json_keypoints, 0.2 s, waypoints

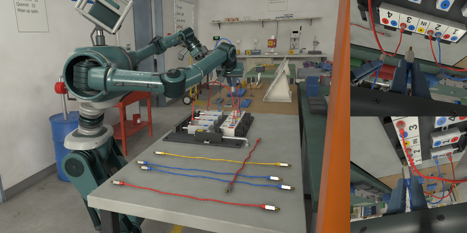R 590 118 252, 18 65 -74, -96 26 -1, 10. L 487 227 306, 54 -15 -83, 25 97 -1, 10. Base. Camera 480 -1259 469, -11 96 -26, 99 11 -3
{"right": {"points": [568.5, 40.3, 341.0, 605.0, 113.9, 252.2, 575.6, 121.9, 252.0]}, "left": {"points": [421.8, 244.7, 404.9, 490.7, 241.8, 305.5, 483.1, 212.7, 305.7]}, "base": [0.0, 0.0, 0.000]}

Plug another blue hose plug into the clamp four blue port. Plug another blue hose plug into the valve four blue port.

{"right": {"points": [569.9, 37.7, 234.3, 600.5, 112.4, 145.0, 581.0, 117.6, 144.9]}, "left": {"points": [420.7, 242.9, 289.4, 488.2, 234.1, 190.1, 483.0, 214.8, 190.2]}, "base": [0.0, 0.2, 0.000]}
